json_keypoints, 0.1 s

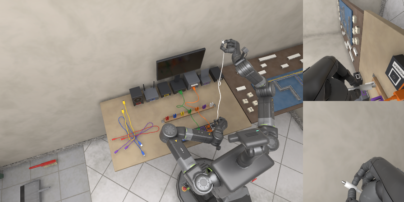R 605 -275 580, 92 34 -19, 34 -94 1, 1, tips 19 35 107, 19 56 108, 6 45 63, -10 43 56, -22 42 51. L 326 -158 132, 79 -17 -59, 19 98 -2, 0, tips 14 -38 124, 18 -52 126, 6 -45 63, -10 -43 56, -22 -42 51. Base. Camera 36 474 1461, 44 -20 -88, -48 -88 -4
{"right": {"points": [494.8, -315.8, 603.0, 601.8, -265.7, 579.6, 608.9, -285.2, 579.8], "thumb": [18.8, 34.6, 106.6], "index": [18.6, 55.6, 107.7], "middle": [6.4, 45.1, 63.1], "ring": [-10.1, 42.9, 56.3], "little": [-22.2, 41.9, 51.3]}, "left": {"points": [231.6, -137.4, 202.8, 328.2, -147.9, 131.6, 324.3, -167.5, 132.0], "thumb": [14.3, -37.5, 124.3], "index": [18.1, -51.9, 125.8], "middle": [6.2, -44.9, 62.8], "ring": [-10.3, -42.9, 55.7], "little": [-21.9, -41.6, 51.1]}, "base": [0.0, 0.0, 0.000]}

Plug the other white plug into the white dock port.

{"right": {"points": [495.6, -318.0, 575.6, 602.6, -268.0, 552.0, 609.7, -287.2, 552.2], "thumb": [19.1, 38.1, 104.5], "index": [19.1, 51.5, 105.0], "middle": [6.4, 44.5, 62.6], "ring": [-10.2, 43.0, 56.3], "little": [-22.0, 41.9, 51.6]}, "left": {"points": [228.6, -136.2, 167.8, 324.9, -147.9, 96.4, 320.8, -167.4, 96.9], "thumb": [16.2, -52.7, 118.9], "index": [19.5, -35.1, 118.9], "middle": [6.2, -44.9, 62.7], "ring": [-10.6, -42.4, 56.0], "little": [-21.2, -40.8, 51.8]}}
